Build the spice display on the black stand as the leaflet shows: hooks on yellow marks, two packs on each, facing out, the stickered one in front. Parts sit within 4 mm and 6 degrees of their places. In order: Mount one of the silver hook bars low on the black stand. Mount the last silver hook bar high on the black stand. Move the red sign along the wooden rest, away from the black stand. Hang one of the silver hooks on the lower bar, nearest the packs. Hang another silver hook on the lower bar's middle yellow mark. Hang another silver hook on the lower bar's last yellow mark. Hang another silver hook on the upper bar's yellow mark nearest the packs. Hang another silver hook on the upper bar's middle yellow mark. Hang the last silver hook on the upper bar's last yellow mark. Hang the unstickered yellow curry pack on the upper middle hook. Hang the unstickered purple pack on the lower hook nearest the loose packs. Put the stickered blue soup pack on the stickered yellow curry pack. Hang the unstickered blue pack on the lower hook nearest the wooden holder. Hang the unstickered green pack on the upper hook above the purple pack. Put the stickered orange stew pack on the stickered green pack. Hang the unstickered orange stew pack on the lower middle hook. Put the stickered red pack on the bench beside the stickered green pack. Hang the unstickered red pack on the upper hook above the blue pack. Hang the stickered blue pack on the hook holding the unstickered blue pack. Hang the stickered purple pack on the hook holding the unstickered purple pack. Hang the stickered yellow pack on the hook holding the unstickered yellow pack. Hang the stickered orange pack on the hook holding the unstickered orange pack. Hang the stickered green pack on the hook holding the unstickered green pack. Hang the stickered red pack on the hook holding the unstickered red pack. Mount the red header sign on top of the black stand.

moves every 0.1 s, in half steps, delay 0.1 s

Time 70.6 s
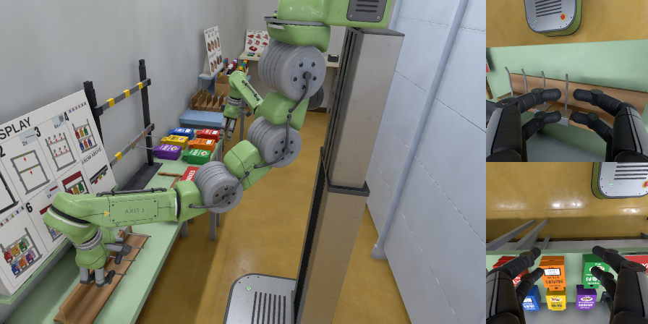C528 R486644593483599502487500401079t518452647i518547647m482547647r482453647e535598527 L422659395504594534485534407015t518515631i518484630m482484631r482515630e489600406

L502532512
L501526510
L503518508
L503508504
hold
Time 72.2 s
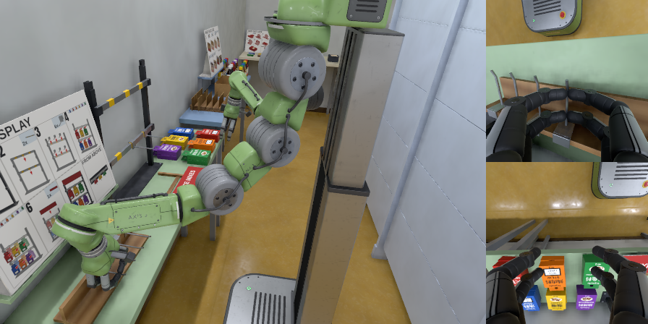C528 R486644593483599502487500401079t518452647i518547647m482547647r482453647e535598527 L422666397504594534484534407000t518507630i518493631m482493630r482508630e490602407

hold
L502496502501500504500i500505497
L502488500501500508500i500506496m500507497r500493497
L502472500t500497498i500507496m500507496r500492496
L502456500501500504500t500496498m500508496r500491495
L502456500t500496497i500508495m500509494r500491494
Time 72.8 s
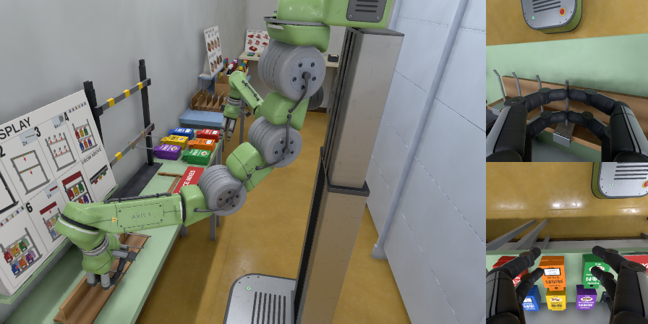C528 R486644593483599502487500401079t518452647i518547647m482547647r482453647e535598527 L422663398500594534483534407000t518508630i518493630m482493631r482508631e492602407

L502464500t500495497i500509494m500510494r500490493
L502480500i500510494r500489493
L500492500t500494496i500511493m500511493r500488492
hold
Lt500493496i500512492m500513492r500487491
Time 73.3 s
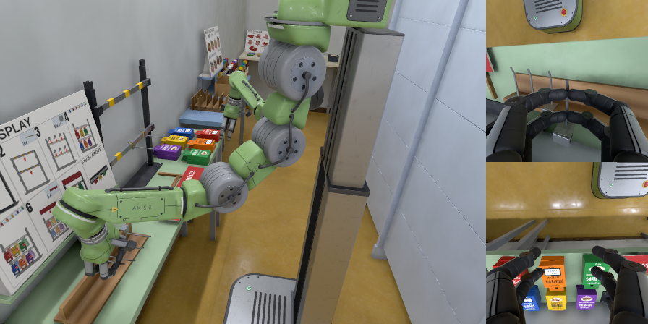C528 R486644594483599502487500401079t518452647i518547647m482547647r482453647e535598528 L422657398500594534483534407000t518508630i518493630m482493631r482508631e492601407

L502494502
L508478511t500493495i500513491m500514491r500485490
L509460525
L511450551
L510446573
